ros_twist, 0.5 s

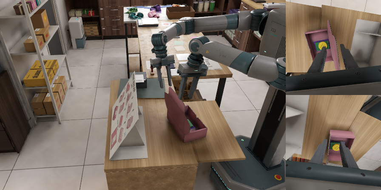R 717 -148 204, -6 31 -95, -100 3 7, 40. L 717 77 277, 15 0 -99, 99 -1 15, 44. Base. Camera 1200 866 938, -26 -77 -58, -94 33 -1

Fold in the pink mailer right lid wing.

right_twist: {linear: {x: 0.003, y: 0.003, z: -0.001}, angular: {x: 0.00, y: 0.00, z: 0.01}}
right_gripper: {position: 0.040}
left_twist: {linear: {x: -0.001, y: 0.001, z: 0.001}, angular: {x: 0.00, y: 0.00, z: 0.00}}
left_gripper: {position: 0.044}
cmd_vel: {linear: {x: 0.000, y: 0.000}, angular: {z: 0.000}}
